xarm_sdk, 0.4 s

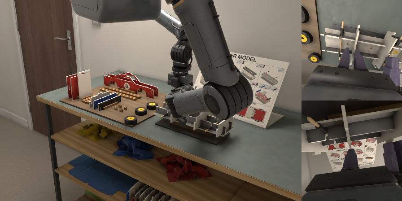R 390 42 120, 77 41 -49, -47 88 0, 0. L 341 150 114, 0 0 -100, 40 -92 0, 18. Base. Camera -360 -893 610, 44 82 -37, 88 -47 0
right.set_servo_cartesian([390.5, 42.0, 119.7, 179.7, 60.6, -152.0])
right.set_gripper_position(0)
left.set_servo_cartesian([341.2, 149.7, 113.9, 179.9, -0.1, 23.6])
left.set_gripper_position(167)
base.move(0.0, 0.0, 0.0)

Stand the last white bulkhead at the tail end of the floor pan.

right.set_servo_cartesian([388.3, 41.2, 115.0, 180.1, 59.8, -151.5])
right.set_gripper_position(4)
left.set_servo_cartesian([294.8, 232.3, 118.3, 180.0, 0.1, 23.6])
left.set_gripper_position(140)
base.move(-0.1, 0.2, 0.0)
